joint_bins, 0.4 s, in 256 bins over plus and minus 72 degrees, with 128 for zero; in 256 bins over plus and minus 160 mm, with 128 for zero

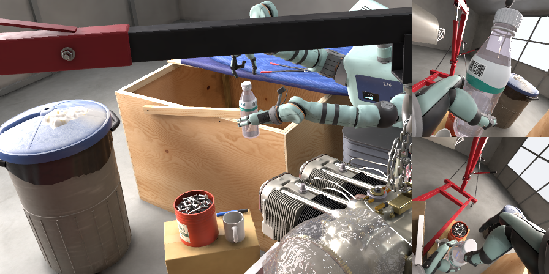R joints 129 56 -63 59 133 -152 141, 624 -257 1214, 7 19 -98, 61 -78 -11, 32, tips 13 9 105, 13 69 105, 5 36 63. L joints 105 8 -55 46 108 -40 59, 613 -275 1030, -32 -84 -44, -93 36 0, 50, tips 12 -8 106, 17 -72 107, 3 -69 106. Torso joints 141. Camera 1861 781 1873, -61 -63 -48, -66 74 -13

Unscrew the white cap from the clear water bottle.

143 118 94 114 140 124 132 100 128 128 128 128 128 128 128 128 128 128 128 128 127 128 128 128 111 128 128 128 128 128 128 128 128 128 128
